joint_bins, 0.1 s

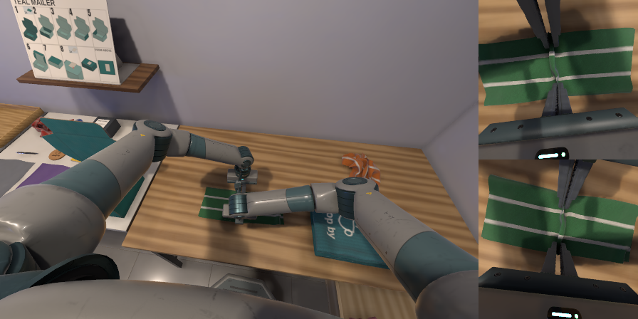R joints 53 7 -108 94 -143 75 97, 439 63 817, 21 2 -98, 11 -99 0, 10. L joints 65 16 -111 74 79 -61 -110, 551 76 816, -13 -1 -99, -11 99 1, 3. Torso joints 933. Base. Head 10 52. Camera 130 14 1651, 60 11 -79, 17 -98 0

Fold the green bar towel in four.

130 129 129 132 129 131 129 11 130 129 128 132 128 126 130 0 128 128 128 128 128 128
